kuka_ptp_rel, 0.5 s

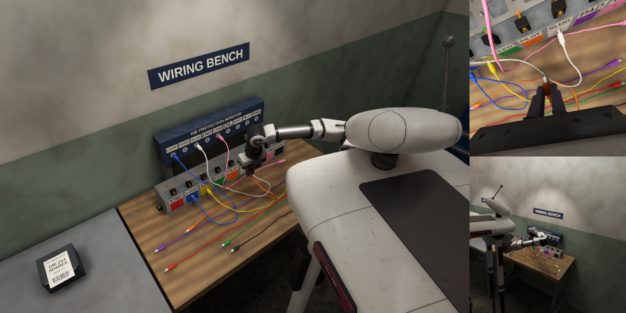R joints 42 104 -83 123 -83 84 68, 647 150 1005, 16 4 -99, 23 -97 0, 13. Torso joints 656. Base. Camera -212 439 1872, 73 -19 -65, -26 -97 -1

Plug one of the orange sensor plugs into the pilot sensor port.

PTP_REL {A1 -3.62, A2 -5.95, A3 -10.34, A4 -3.92, A5 -9.70, A6 -6.26, A7 -7.30}
GRIP(0.3)
